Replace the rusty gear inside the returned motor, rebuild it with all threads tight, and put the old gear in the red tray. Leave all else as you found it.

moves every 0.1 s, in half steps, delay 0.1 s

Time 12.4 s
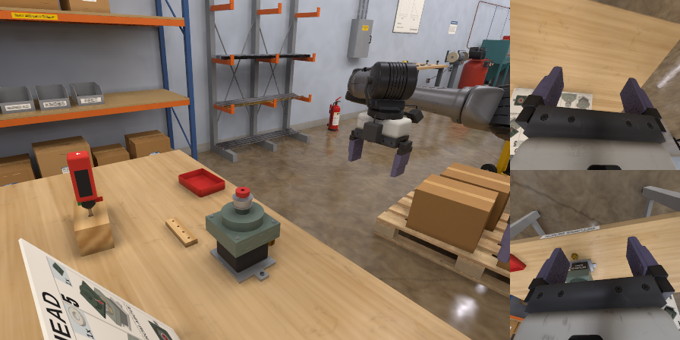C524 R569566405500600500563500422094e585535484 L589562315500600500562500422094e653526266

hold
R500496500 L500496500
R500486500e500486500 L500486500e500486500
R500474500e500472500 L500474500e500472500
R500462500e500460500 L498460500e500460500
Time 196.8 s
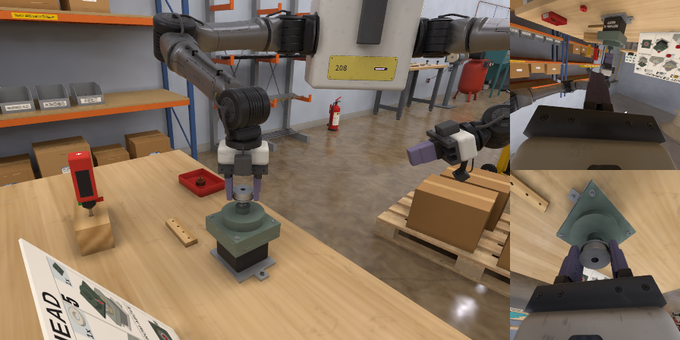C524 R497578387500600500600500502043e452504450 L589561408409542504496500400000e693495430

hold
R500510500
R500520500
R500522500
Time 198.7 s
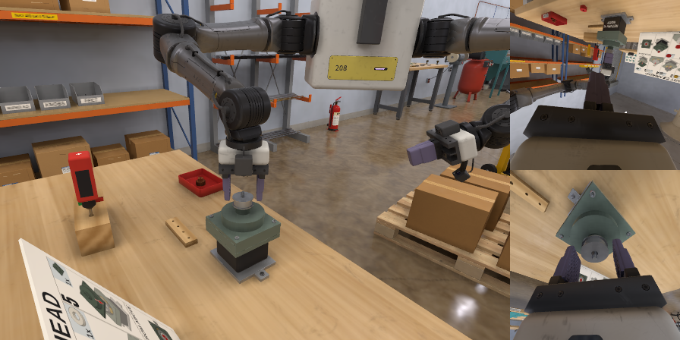C524 R497576388500600500600500505054e452504450 L589561408409542504496500400000e693495430

R519480559500456500500e480484527
R526500575500440500500
R527514579500430500500
R525524579502426500500
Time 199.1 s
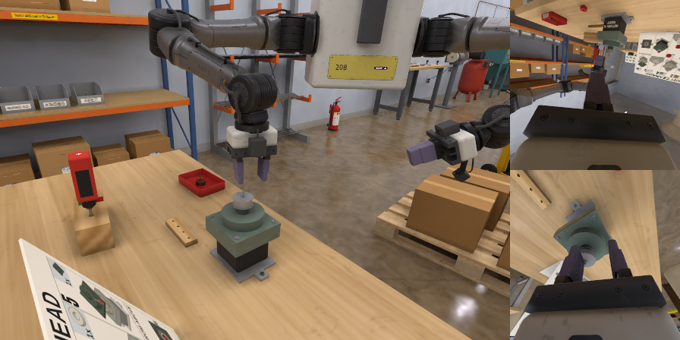C524 R502574402500600499590501544042e446502457 L589561408409542504496500400000e693495430

R524528572502426500500
R522534564500424500500
R519544559500424498500e496512509
R516554552502424500500e500510500
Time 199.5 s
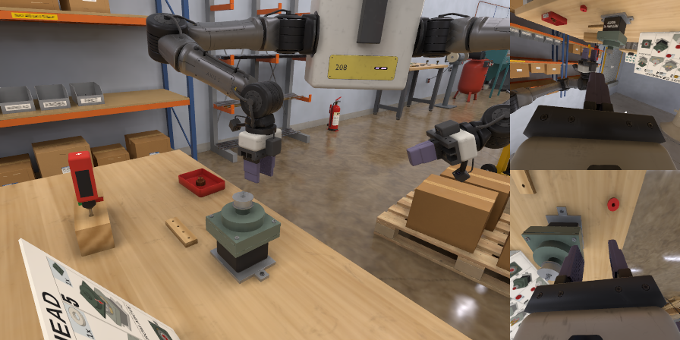C524 R506581416500600500553500585042e444505461 L589561408409542504496500400000e693495430

R514562544500424500500
R513570535500424500500
R511578529500426500500
R506582520500432500500
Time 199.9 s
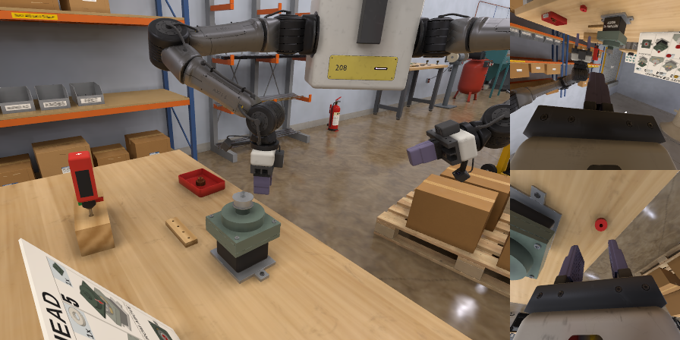C524 R509595424500600500502500600042e446509459 L589561408409542504496500400000e693495430

R503586513500438500500
R502574509500452500500e522524474
R501554504500472500500e518518479
R500530500500488500500
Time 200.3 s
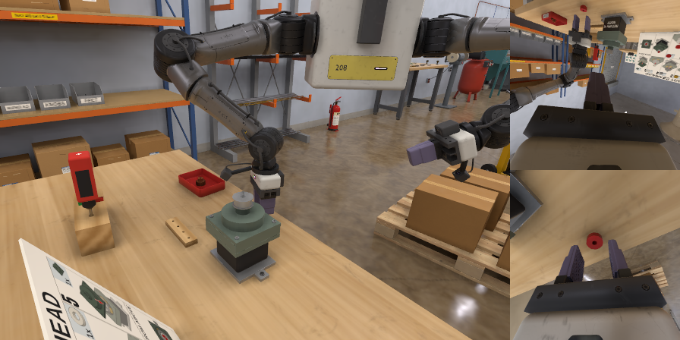C524 R509610426500600500468500595042e450515454 L589561408409542504496500400000e693495430

R500514500
hold
R500500500500500500500
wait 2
R500510500
R500522498
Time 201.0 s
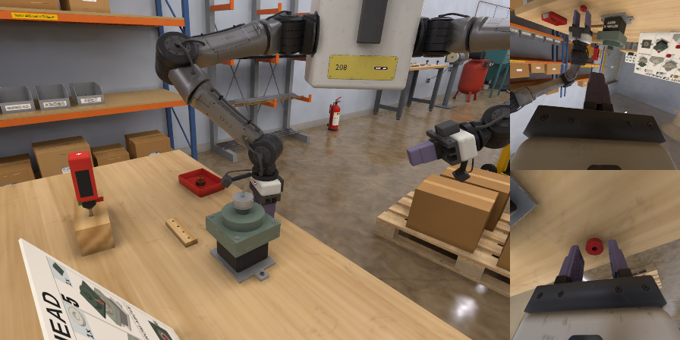C524 R509612426500600500466500594042e451516454 L589561408409542504496500400000e693495430

R500526498
R500520498
R500510500
hold
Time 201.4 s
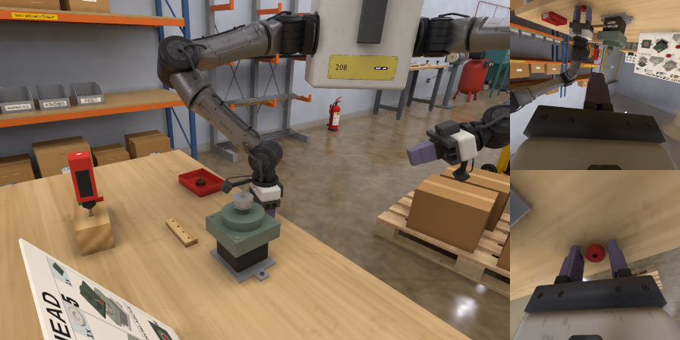C524 R509617426500600500466500594042e452519453 L589561408409542504496500400000e693495430

R500500500
R500500500500500500460
R500500500500500500460
R500500500500500500460
hold
R500500500500500500460
